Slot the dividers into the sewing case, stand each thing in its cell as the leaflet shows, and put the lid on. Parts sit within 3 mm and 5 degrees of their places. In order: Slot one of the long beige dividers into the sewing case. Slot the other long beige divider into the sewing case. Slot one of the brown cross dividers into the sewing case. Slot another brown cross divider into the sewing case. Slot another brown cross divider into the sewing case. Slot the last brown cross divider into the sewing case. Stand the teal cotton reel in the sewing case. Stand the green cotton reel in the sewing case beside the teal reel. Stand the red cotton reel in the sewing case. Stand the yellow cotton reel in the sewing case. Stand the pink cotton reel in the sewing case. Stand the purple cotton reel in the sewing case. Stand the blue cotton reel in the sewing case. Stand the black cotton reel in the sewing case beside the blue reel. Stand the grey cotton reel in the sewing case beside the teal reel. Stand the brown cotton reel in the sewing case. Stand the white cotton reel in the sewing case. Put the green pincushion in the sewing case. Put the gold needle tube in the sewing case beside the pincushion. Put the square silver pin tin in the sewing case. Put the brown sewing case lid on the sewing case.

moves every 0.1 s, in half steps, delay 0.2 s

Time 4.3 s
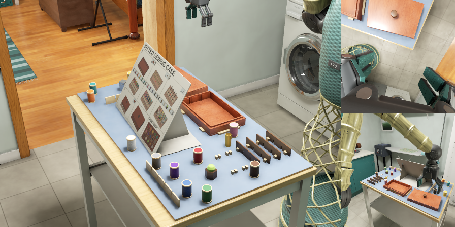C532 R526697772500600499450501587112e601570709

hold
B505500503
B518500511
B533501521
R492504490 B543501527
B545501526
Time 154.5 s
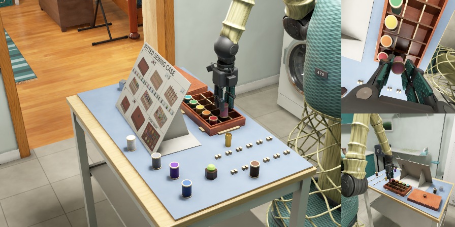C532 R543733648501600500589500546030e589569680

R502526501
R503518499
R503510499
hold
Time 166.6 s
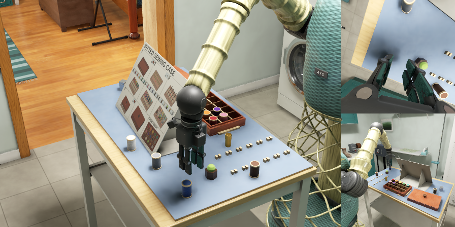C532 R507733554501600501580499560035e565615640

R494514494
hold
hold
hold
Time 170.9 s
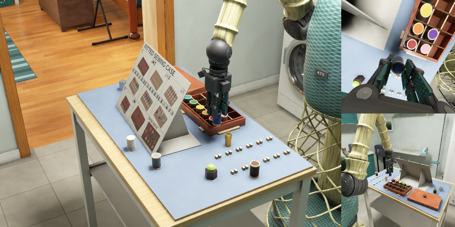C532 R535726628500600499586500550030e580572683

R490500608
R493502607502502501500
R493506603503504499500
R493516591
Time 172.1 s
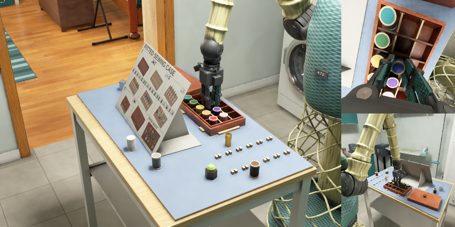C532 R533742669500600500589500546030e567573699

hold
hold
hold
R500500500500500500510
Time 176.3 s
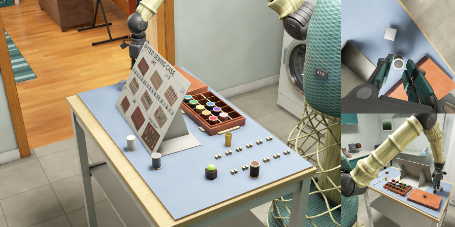C532 R460738728500600500554500584035e539597765

R503536499
R501526498
R503512499
hold
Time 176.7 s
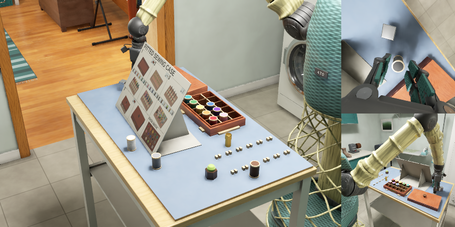C532 R460743728500600500554500584046e537599764

hold
R500500500
hold
hold
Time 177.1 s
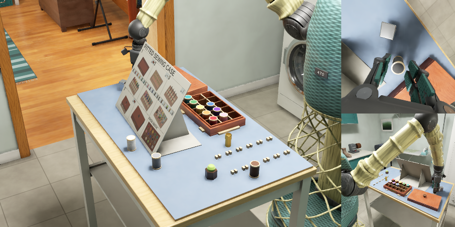C532 R461745728500600500554500584046e536600763

hold
R501500498500500500481
hold
hold
hold
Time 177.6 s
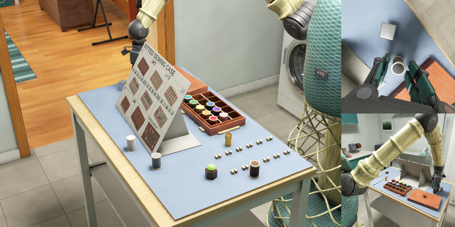C532 R460745728500600500554500584043e536600763

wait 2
R500498500502500501496
hold
R501498498500500500500
hold
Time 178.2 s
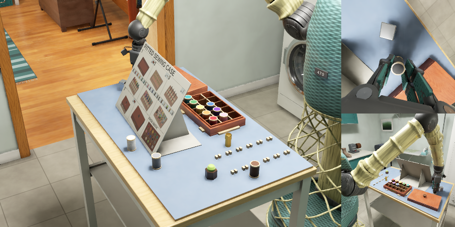C532 R460745728500600500554500584030e536600763

hold
hold
hold
R504496498
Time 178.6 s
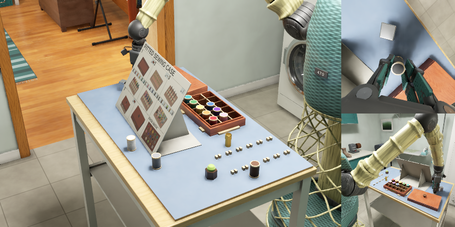C532 R460745728500600500554500584030e536600763

hold
hold
hold
R500478500e512492512
R505456503e525480517
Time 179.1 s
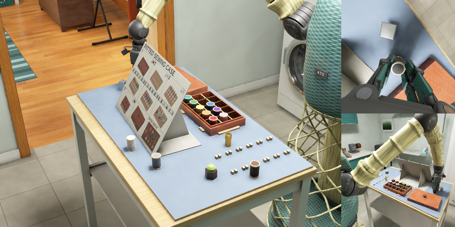C532 R461745728500600500554500584030e536599763

R530448516500504500500e542464520
R559452526500510500500e556452519
R582462511500514500500e561444503
R593472488501516498500e557444482
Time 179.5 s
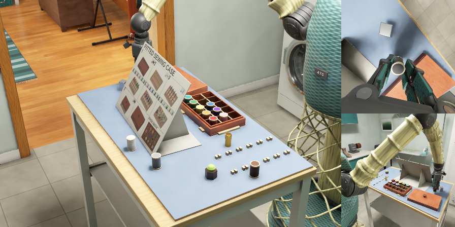C532 R465737730500600500556500583030e541595766

R592480459501518498500e545448459
R585486439501518498500e535454444
R580490427501518498500e530458434
R576490422498518499500
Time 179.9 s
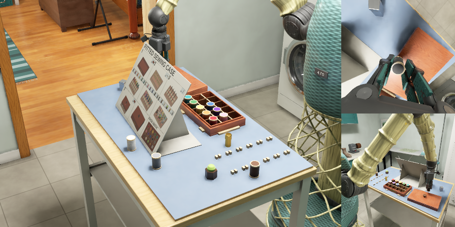C532 R484731726499600500566500575030e554583763

R575490421498518499500
R575490421498518499500
R573492420498518499500e532474433
R575494421498518499500e531478435
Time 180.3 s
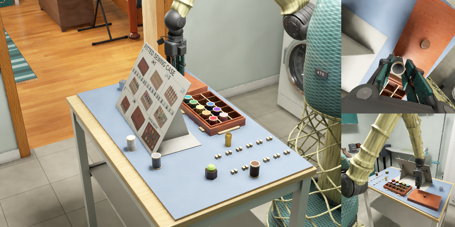C532 R500729709499600500575500566030e561574746

R575498421498518499500e531480432
R573502420498518499500e528484428
R568504420498518499500e526488429
R558510425498516499500e519496432
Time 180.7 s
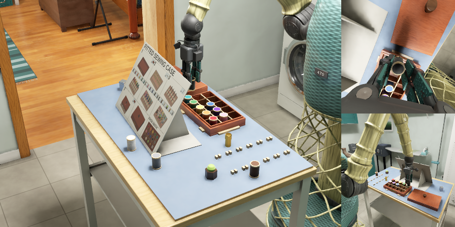C532 R517728692499600500584500555030e568568730

R536532451498510499500
R515554479
R503560495
R501550498
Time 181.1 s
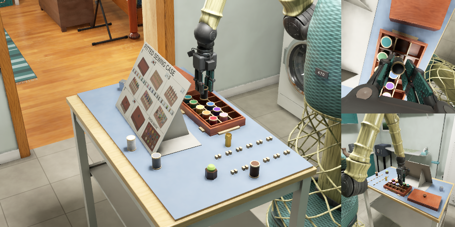C532 R527733680499600500589500546030e572567714

R501534498
R501522498500500500500
R500512500
R500504500
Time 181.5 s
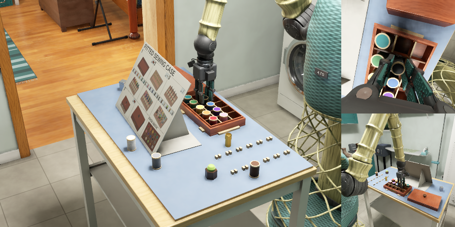C532 R527742679500600499589500546030e564573707

hold
hold
hold
hold
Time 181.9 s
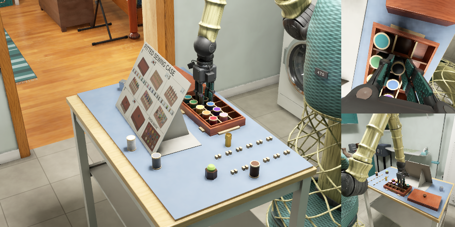C532 R527743679500600499589500546030e562574706

hold
R502500501500500500510
R500500500500500500505
hold
hold
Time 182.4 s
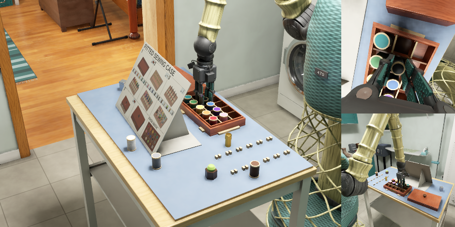C532 R527744679500600499589500546032e562574706

hold
hold
R503478499
R503456495
R506446471
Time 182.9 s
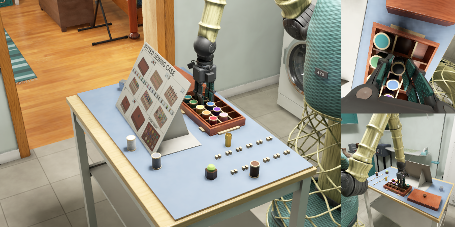C532 R527743679500600499589500546035e562574707

R510452443e538480495
R512466417e532490470
R515480400e523500449
R518486395e519504439
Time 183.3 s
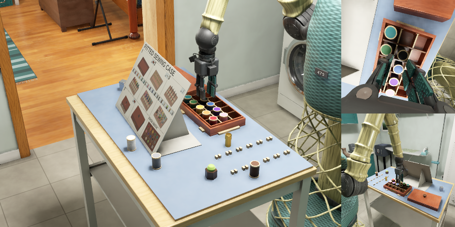C532 R528733671500600499589500546035e571569708

R518490395e517508440
R518492395e514512441
R516492394e516512442
R515492393e513514443
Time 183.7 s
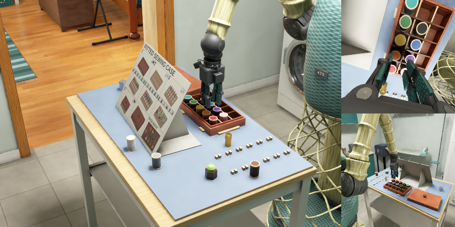C532 R532730648500600500589500546035e576569695

R513492392e511518442
R506494392e508522442
R497494394e505526445
R485496396499500502500e495530446
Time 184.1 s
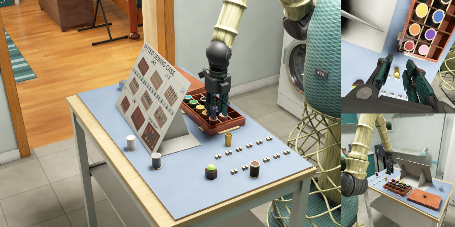C532 R535728625500600500589500546035e580573681

R471496399
R452500409
R432502423
R413504439
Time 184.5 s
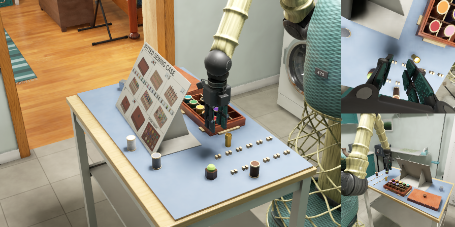C532 R531727602500600500589500546035e579579668

R403506452e439552481
R400508462e436554486
R397510470e438556487
R397512479e439556489
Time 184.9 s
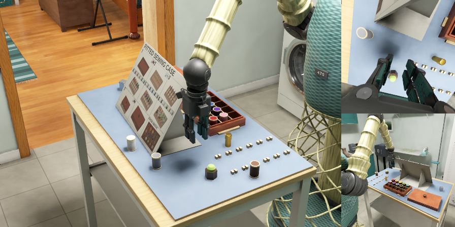C532 R512728589500600500589500546035e569590661

R396514487e440556492
R403520499e444554497
R421526504e452550499
R450530506e467538497
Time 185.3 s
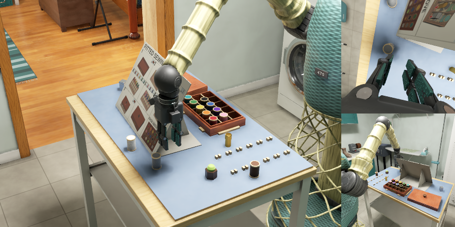C532 R489730585501600500589499546035e556603659

R479530504e482524494
R496518502501500503500e493510496
Re499502497
R501498503500500500500
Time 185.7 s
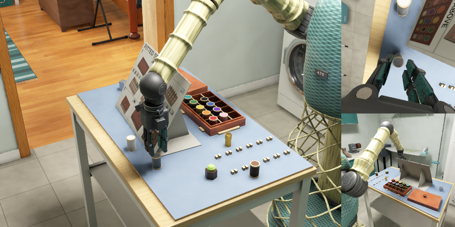C532 R480737585500600500589500546035e548611658

R502500501
R500500500
hold
hold
R500518500500500500511
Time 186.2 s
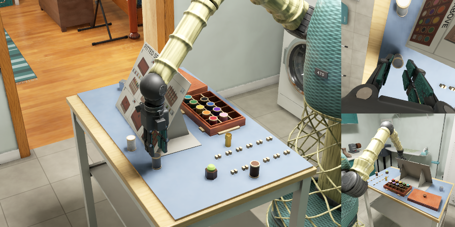C532 R480737586500600500589500546035e548612658

R499534497
R499538497
R500528500
R502512501
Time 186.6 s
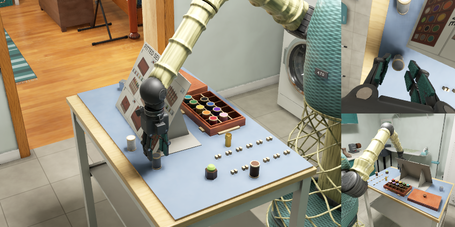C532 R480742585500600500589500546046e547614657

hold
hold
hold
R500500500500500500481
hold
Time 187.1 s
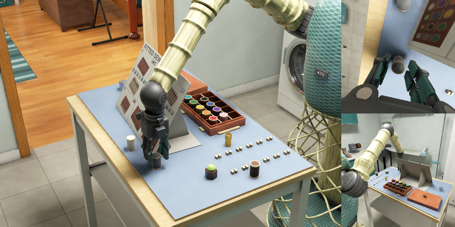C532 R480744585500600500589500546046e546616656

hold
hold
hold
R500500500500500500496
hold
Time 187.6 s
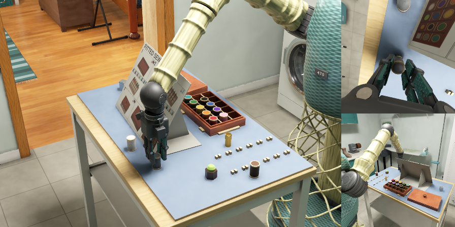C532 R480744586500600500589500546030e546616656

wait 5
R500480500
R504458500
R526442499
R553444497
R578460497
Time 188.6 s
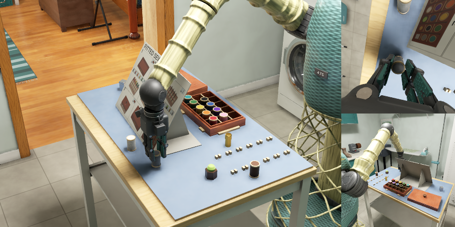C532 R480740586500600500589500546030e547613657

R597480504e554444504
R603490514e555444509
R602490523e556446512
R601488534e554446518
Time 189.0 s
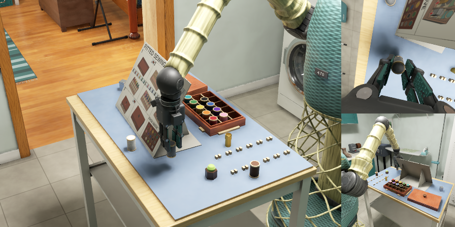C532 R496732585500600500589500546030e558601658

R598486542e554444523
R591486551e553446529
R582486562e548448537
R565486578e536450549
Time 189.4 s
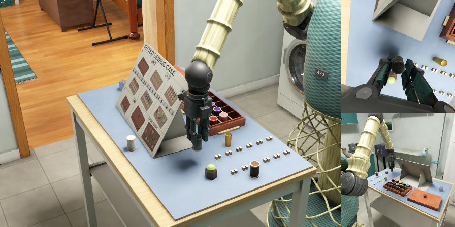C532 R518729592499600500589501546030e571589661

R548486591
R526490601
R505492605
R492494604
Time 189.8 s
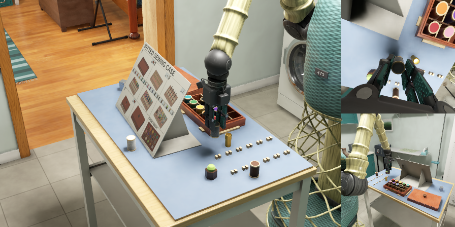C532 R533727609499600500589501546030e580578671

R486494606e485476572
R482496605500500500500
R479496606
R479498606
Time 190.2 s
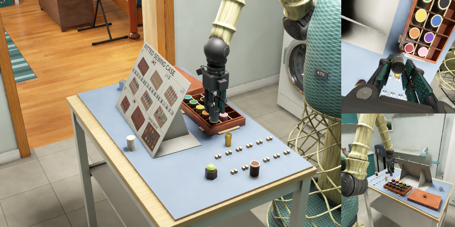C532 R533725632500600500589500546030e579571686

R479498603
R479500603e488490567
R477500605
R479502606
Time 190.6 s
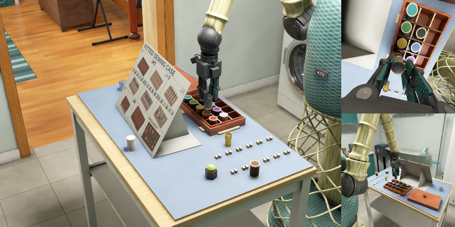C532 R528725655500600499589500546030e577567702

R479504603
R480512597e483502557
R481524587
R487544553
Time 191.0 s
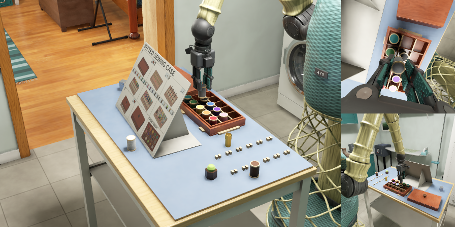C532 R524726678500600499589501546030e574566717

R493560519
R497558501503500499500
R501548498
R502534501
